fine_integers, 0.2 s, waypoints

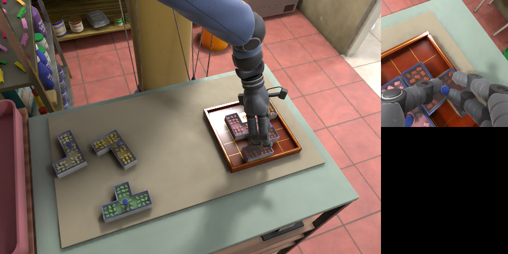R 777 60 74, 46 19 -87, 73 -64 25, 11, tips 0 -15 175, 15 23 178, -15 14 175. Base. Camera 1166 -351 828, -53 23 -81, 34 94 4
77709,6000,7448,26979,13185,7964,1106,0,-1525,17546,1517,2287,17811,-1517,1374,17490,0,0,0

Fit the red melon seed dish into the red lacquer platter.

77711,6009,7016,26969,13176,7981,0,0,-721,17202,1517,2280,17816,-1517,137,16955,0,7,0
